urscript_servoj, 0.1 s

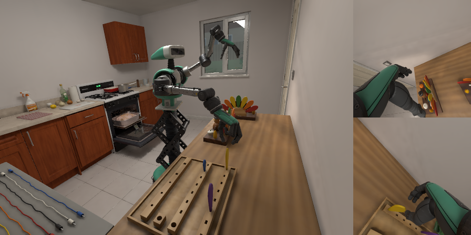R joints 107 81 -109 52 95 -50 -20, 460 -744 1057, -6 -19 -98, 97 -25 -1, 28, tips 15 25 124, 24 68 125, 6 68 125, -10 40 66, -22 39 60. L joints 115 3 -57 66 62 -111 54, 491 -41 1394, 0 0 -100, -100 0 0, 96, tips 15 12 123, 21 -106 124, 4 -106 125, -13 -107 122, -28 -104 102. Torso joints 331. Base. Camera 423 -1414 1402, -25 91 -33, 97 24 -8
servoj([1.8665, 1.4158, -1.8965, 0.9018, 1.6577, -0.8683, -0.3406]) # right
rq_move(182) # right
set_thumb([0.015, 0.025, 0.124]) # right
set_index([0.024, 0.068, 0.125]) # right
set_middle([0.006, 0.068, 0.125]) # right
set_ring([-0.010, 0.040, 0.066]) # right
set_little([-0.022, 0.039, 0.060]) # right
servoj([2.0104, 0.0488, -1.0024, 1.1563, 1.0883, -1.9456, 0.9426]) # left
rq_move(0) # left
set_thumb([0.015, 0.012, 0.123]) # left
set_index([0.021, -0.106, 0.124]) # left
set_middle([0.004, -0.106, 0.125]) # left
set_ring([-0.013, -0.107, 0.122]) # left
set_little([-0.028, -0.104, 0.102]) # left
set_torso([0.331])
set_base([0.000, 0.000, 0.0000])

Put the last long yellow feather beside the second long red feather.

servoj([1.9416, 1.3962, -2.0589, 0.8634, 1.7581, -0.8076, -0.3827]) # right
rq_move(180) # right
set_thumb([0.015, 0.026, 0.124]) # right
set_little([-0.021, 0.039, 0.060]) # right
servoj([2.0102, 0.0487, -0.9990, 1.1568, 1.0865, -1.9485, 0.9416]) # left
set_base([0.000, 0.000, -0.0005])
